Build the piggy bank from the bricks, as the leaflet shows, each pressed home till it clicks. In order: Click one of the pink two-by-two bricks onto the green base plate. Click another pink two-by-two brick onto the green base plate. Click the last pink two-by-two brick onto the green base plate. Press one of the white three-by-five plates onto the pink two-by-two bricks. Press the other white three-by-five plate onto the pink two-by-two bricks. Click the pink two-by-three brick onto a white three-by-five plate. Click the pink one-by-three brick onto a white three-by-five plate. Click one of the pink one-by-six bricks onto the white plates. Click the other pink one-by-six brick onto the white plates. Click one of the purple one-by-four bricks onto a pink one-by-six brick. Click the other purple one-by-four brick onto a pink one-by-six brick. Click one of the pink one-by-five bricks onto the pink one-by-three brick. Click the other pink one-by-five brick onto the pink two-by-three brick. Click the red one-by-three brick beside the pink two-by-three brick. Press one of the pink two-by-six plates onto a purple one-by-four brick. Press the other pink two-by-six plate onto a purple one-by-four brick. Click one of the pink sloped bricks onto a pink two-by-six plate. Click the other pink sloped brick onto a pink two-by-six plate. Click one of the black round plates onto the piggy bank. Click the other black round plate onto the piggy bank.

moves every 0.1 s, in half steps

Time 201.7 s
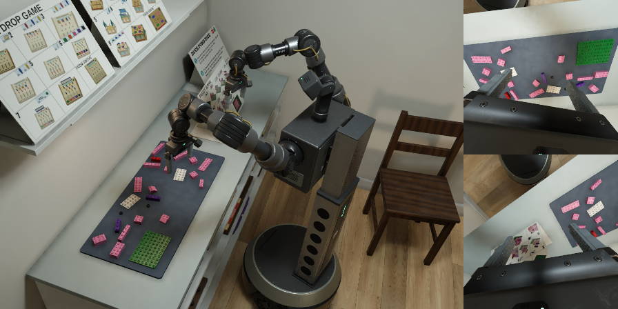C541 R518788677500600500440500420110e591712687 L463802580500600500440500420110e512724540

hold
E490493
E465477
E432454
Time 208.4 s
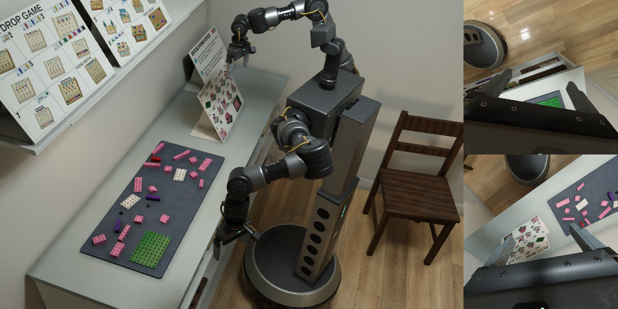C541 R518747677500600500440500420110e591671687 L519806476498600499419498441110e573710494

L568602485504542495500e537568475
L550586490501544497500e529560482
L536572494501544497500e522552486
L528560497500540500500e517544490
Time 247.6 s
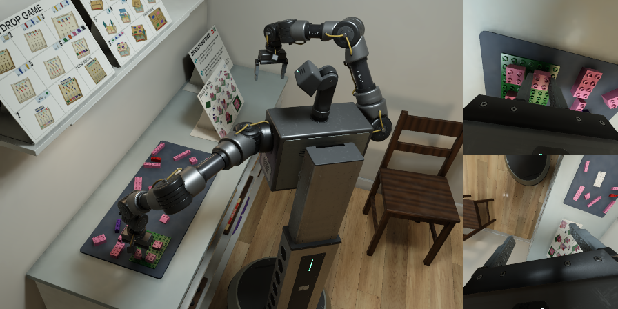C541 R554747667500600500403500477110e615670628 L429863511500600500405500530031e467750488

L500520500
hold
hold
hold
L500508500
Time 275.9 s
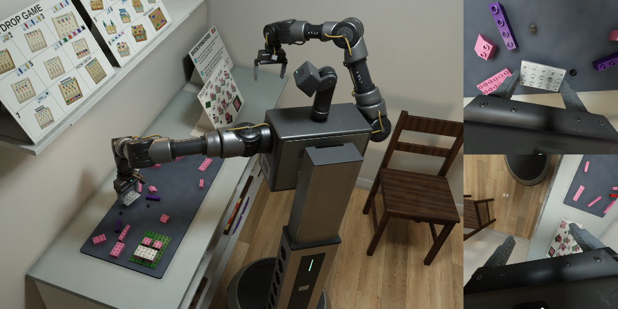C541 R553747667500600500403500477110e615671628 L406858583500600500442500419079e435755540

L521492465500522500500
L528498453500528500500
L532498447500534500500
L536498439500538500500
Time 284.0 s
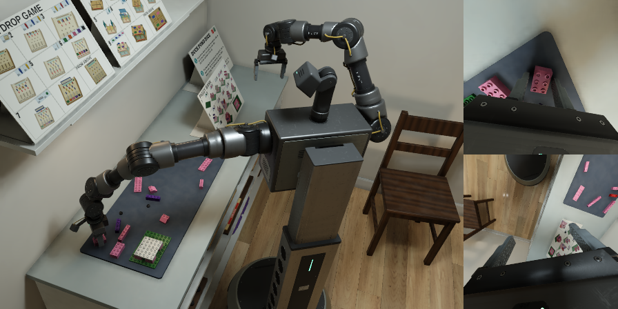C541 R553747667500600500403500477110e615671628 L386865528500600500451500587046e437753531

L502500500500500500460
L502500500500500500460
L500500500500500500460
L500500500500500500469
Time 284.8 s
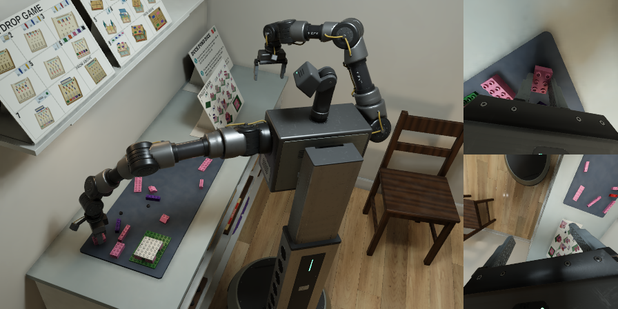C541 R553747667500600500403500477110e615671628 L386862528500600500450500587031e438752530

L518458499500508500500
L530468501500514500500
L542482501500518500500
L558492502500524498500
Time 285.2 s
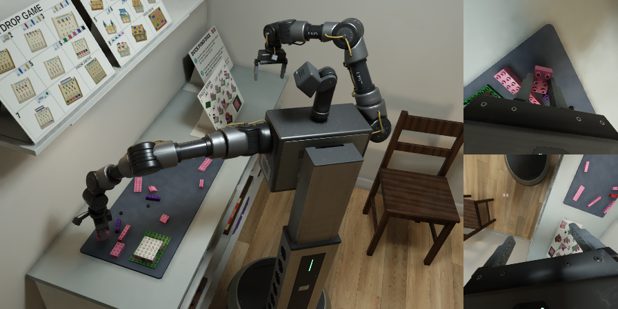C541 R553747667500600500403500477110e615671628 L392856528500600500458500591031e441745522

L570494500500530498500e528470451
L582492501500534500500e530468451
L588492501500536500500e532462455
L592492501500538500500e529462463
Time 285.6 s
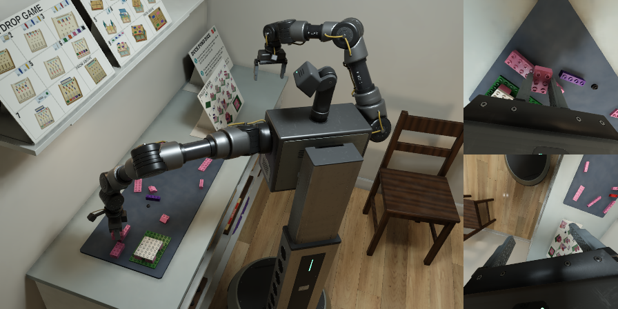C541 R553747667500600500403500477110e615671628 L408855528500600499481501598031e447737513

L590492501502540498500e529464467
L590492501500540498500e527470471
L588494501500538498500
L582494501500534498500
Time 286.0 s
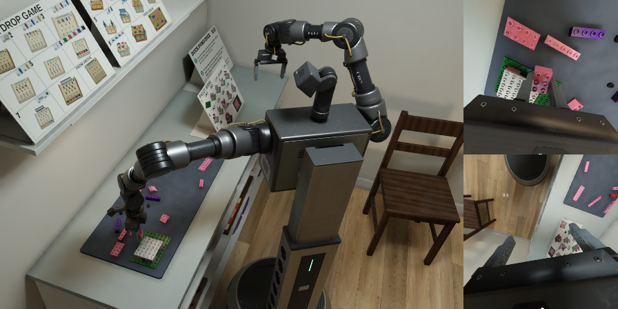C541 R553747667500600500403500477110e615671628 L426853528500600499510501600031e453731506

L572494501500530500500
L558498500500524500500
L544502500502518500500
L528508501502512498500
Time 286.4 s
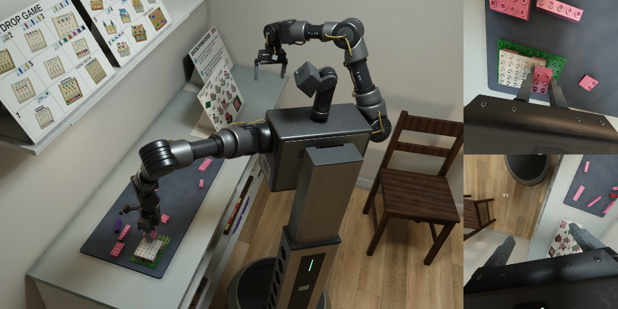C541 R553747667500600500403500477110e615671628 L439853528500600500528500596031e455728504

L516512503500506498500
L506512500
L502508500500502500500
hold
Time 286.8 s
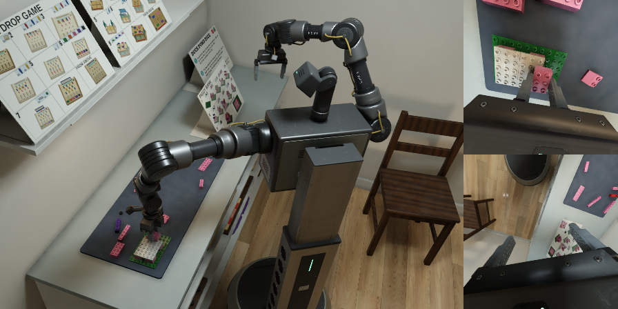C541 R553747667500600500403500477110e615671628 L441855528500600500531500595031e455729504

hold
hold
hold
L500502500
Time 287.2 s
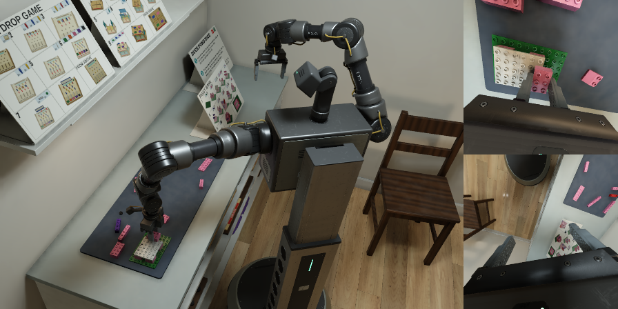C541 R553747667500600500403500477110e615671628 L441855528500600500531500595031e455729504

L502502500
L502502500
L502502500
L500504500
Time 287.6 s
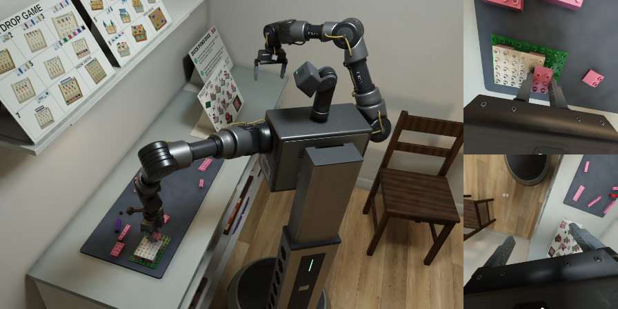C541 R553747667500600500403500477110e615671628 L441856528500600500531500595031e454729504

L500504500
L500508500
L500512500
L500514500
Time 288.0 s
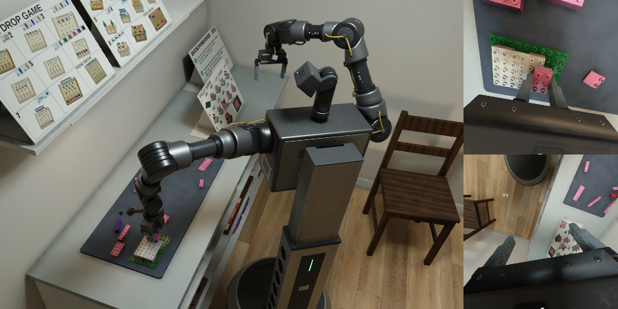C541 R553747667500600500403500477110e615671628 L441857528500600500531500595031e454730505

L500514500500500500500
L500514500
hold
hold
L500508500e502508494
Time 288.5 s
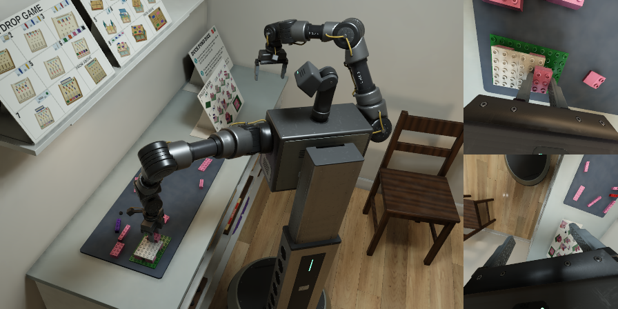C541 R554747667500600500403500477110e615671628 L441857528500600500531500595031e454731505

L500502500500500500510
L500502500500500500509
hold
hold
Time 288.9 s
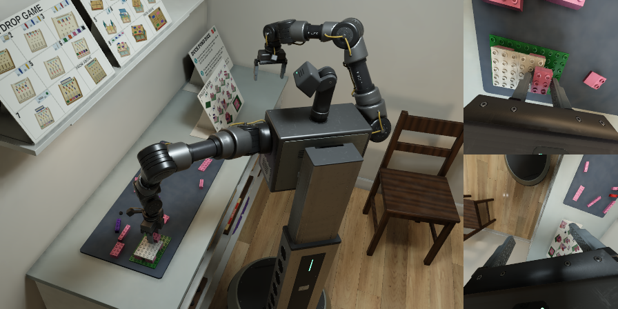C541 R553747667500600500403500477110e615671628 L441857528500600500531500595040e454731504

L502494500
L502484500
L502474502
L504464510500498500500
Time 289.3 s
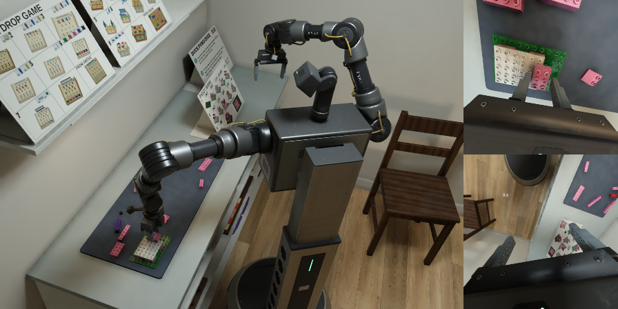C541 R553747667500600500403500477110e615671628 L441853529500600500531500595040e455729504

L505462520500498500506
L511474538500496500500
L516492557500496500514
L523506575500494500500
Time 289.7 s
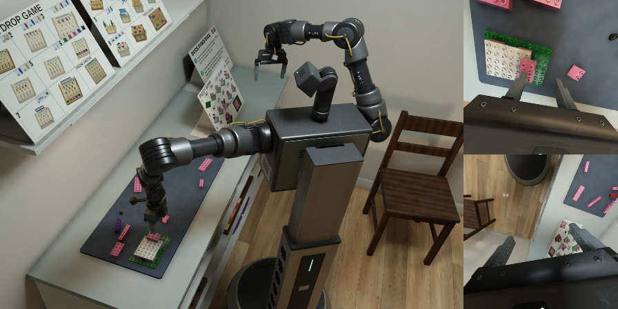C541 R553747667500600500403500477110e615671628 L444849538500600500528500596054e455726506

L529510589500492500508
L535510599500490500500e456542548
L540508605500490500500
L544508610500490500500
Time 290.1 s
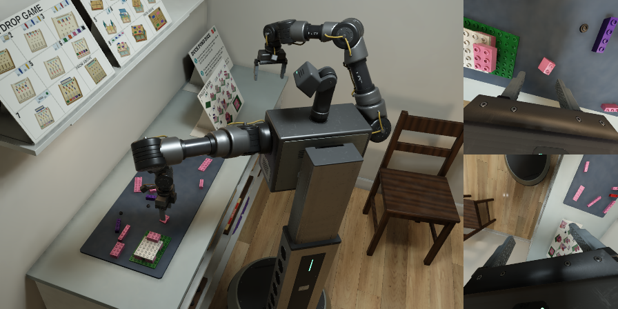C541 R553747667500600500403500477110e615671628 L451851559500600500521500598062e446734516

L546510606500490500500
L548510604500490500500
L552510602500492498500
L554510604500492500500
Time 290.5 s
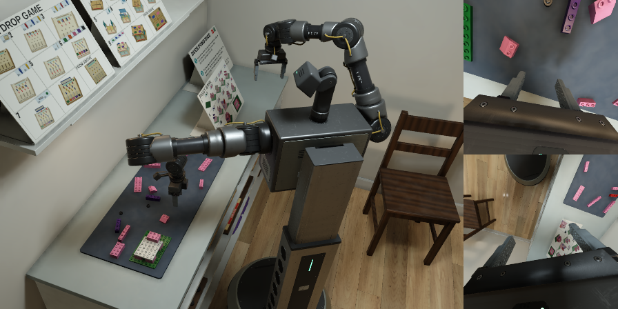C541 R553747667500600500403500477110e615671628 L462853580500600500515500599062e436747534

L557510600500490500500
L560508600500490500500
L561508596500490500500
L559508588500490500500e508558626
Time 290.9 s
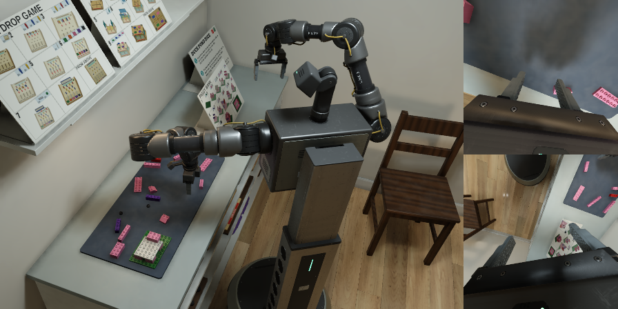C541 R553747667500600500403500477110e615671628 L474855601500600500508500600062e433763559

L555510580500490500500e512540618
L548508564e514522601
L538508547500496500500e515512579
L525512531500496500500e514506557
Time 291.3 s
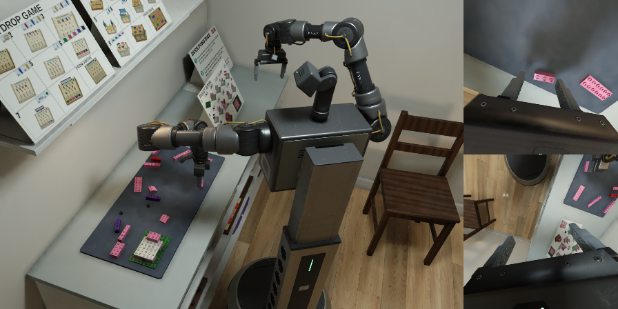C541 R553747667500600500403500477110e615671628 L483857613500600500503500600062e435768581

L513514518e509504532
L506512508
L502508502
L502506500
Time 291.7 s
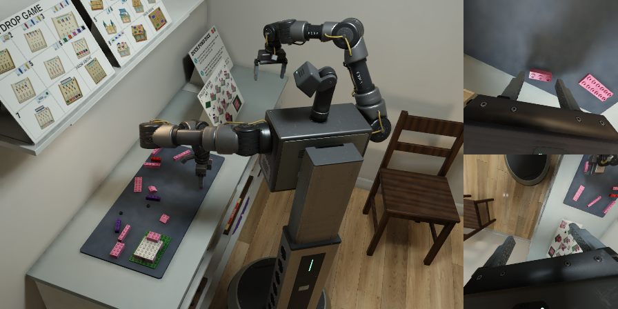C541 R553747667500600500403500477110e615671628 L484859615500600500502500600062e436769585

hold
hold
L500500498
hold
hold
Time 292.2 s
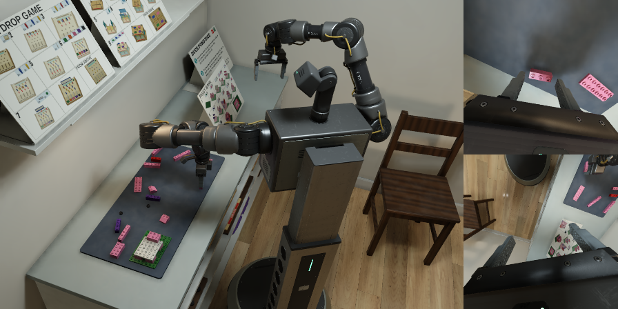C541 R553747667500600500403500477110e615671628 L484860615500600500502500600062e436770585

hold
L500512500
L500524500
L500526498
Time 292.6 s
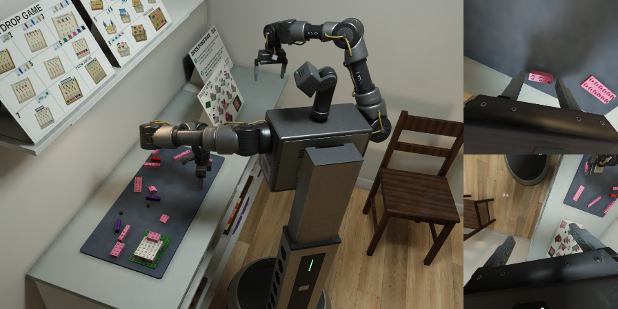C541 R553747667500600500403500477110e615671628 L484862615500600500502500600062e437771585

L498520498
hold
L500502500
hold
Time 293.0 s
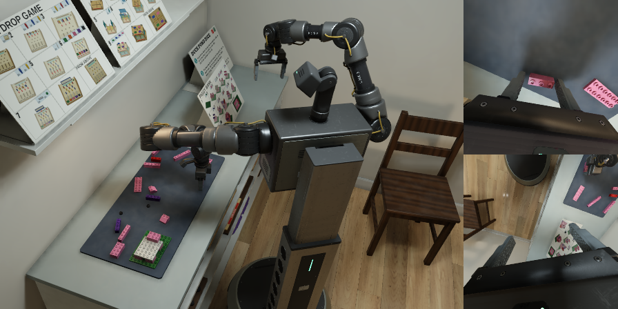C541 R553747667500600500403500477110e615671628 L484865615500600500502500600062e437772584

L502500500500500502460
L502500500500500502460
L500500500500500500460
L500500500500500500460
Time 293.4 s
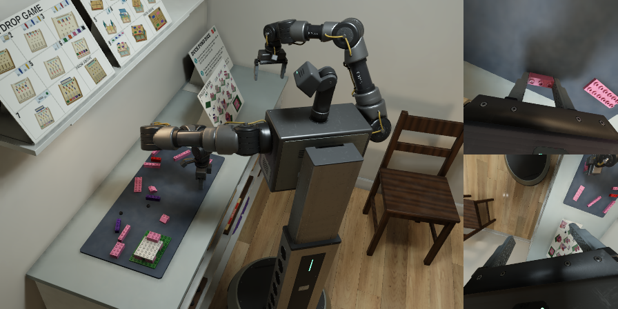C541 R553747667500600500403500477110e615671628 L484865615500600500502500600047e437772585

L500500500500500500490
L500498500500500500490
L500492500500500500490
L502480500
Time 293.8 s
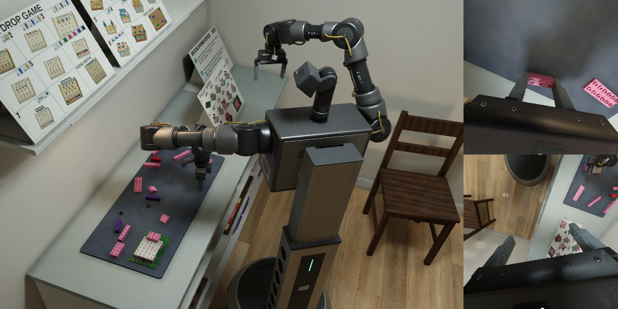C541 R553747667500600500403500477110e615671628 L484864615500600500502500600047e437772585

L498468496500498500500
L490458490500496500500
L479462477500492500500e485458469
L467476463500486500500e484460449
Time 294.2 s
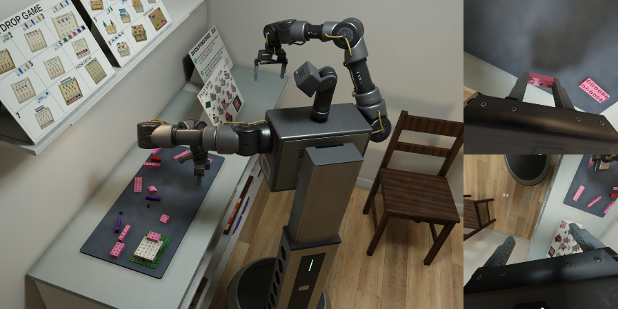C541 R553747667500600500403500477110e615671628 L481856611500600500498500600047e435767581

L456488448500480500500
L444492432498474500500
L437492422500470500500
L433492412500466500500
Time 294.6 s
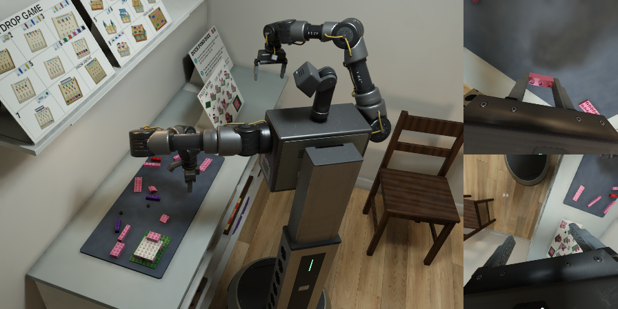C541 R553747667500600500403500477110e615671628 L469855597500600500479500598047e432760561

L433490406500464500500
L439488406500466500500
L441490402500466500500
L445490402500464500500
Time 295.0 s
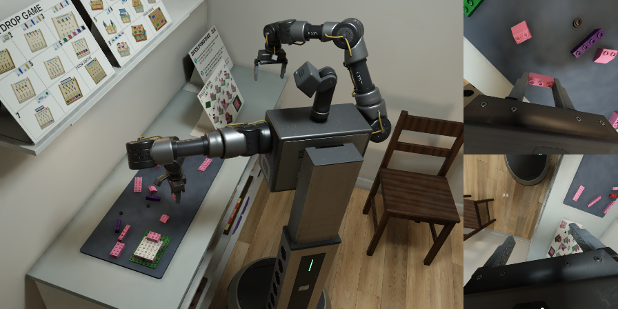C541 R553747667500600500403500477110e615671628 L456853577500600500455500589047e436750534

L445490400500464500500
L452490398500466500500
L454490396500466500500e553460412
L458490394500464500500e557466416
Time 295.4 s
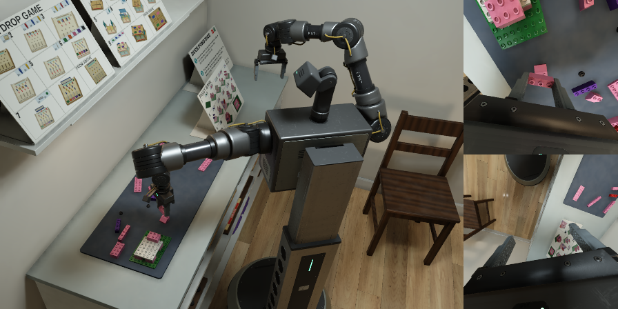C541 R553747667500600500403500477110e615671628 L446851556500600500434501575047e446739513

L462490395500464500500e557468426
L466490393500464502500e558470432
L468490391500466502500e556474442
L472490389500466500500e556478446
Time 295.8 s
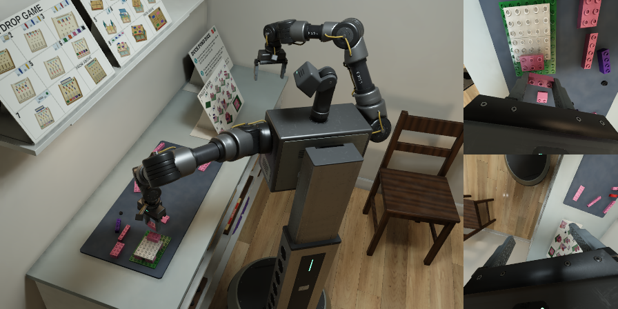C541 R553747667500600500403500477110e615671628 L439849533500600500417500556047e458733499

L476490391500466500500e552484454
L481492401500468500500e545488462
L485496413498474500500e535494471
L490502432498480500500
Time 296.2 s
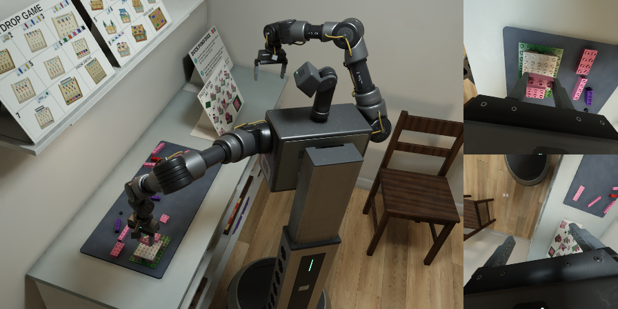C541 R553747667500600500403500477110e615671628 L435847513500600500407500537047e468731491

L494514450498484500500
L495528470500490502500
L497534484
L500530492
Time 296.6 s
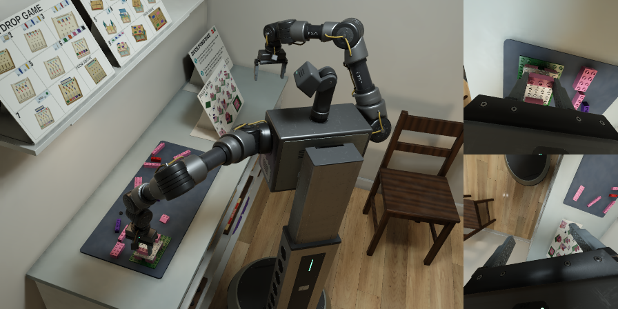C541 R553747667500600500403500477110e615671628 L434853507500600500405500531047e469734488

L500520500
hold
hold
hold
L502500500
